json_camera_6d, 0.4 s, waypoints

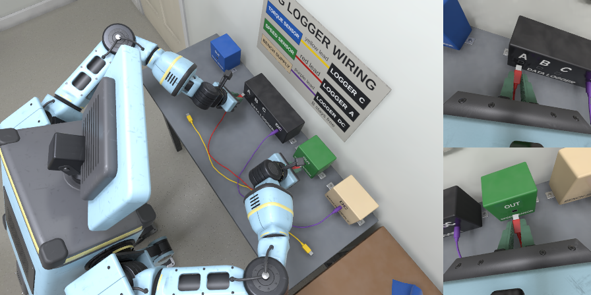R 257 71 1024, 63 -4 78, 49 80 -35, 15. L 62 -194 1145, 56 -11 82, 62 72 -32, 15. Base. Camera 1836, 0 -41 -91
{"right": {"position": [0.257, 0.071, 1.024], "rotation": [0.603, -0.603, -0.522, 0.491, 0.797, -0.353], "gripper": 0.015}, "left": {"position": [0.062, -0.194, 1.145], "rotation": [0.555, -0.687, -0.469, 0.616, 0.718, -0.323], "gripper": 0.015}, "base": [0.000, 0.000, 0.000]}

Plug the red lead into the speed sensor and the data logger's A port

{"right": {"position": [0.261, 0.076, 1.040], "rotation": [0.584, -0.631, -0.510, 0.536, 0.772, -0.342], "gripper": 0.000}, "left": {"position": [0.067, -0.190, 1.161], "rotation": [0.573, -0.664, -0.480, 0.574, 0.743, -0.343], "gripper": 0.000}, "base": [0.000, 0.000, 0.000]}
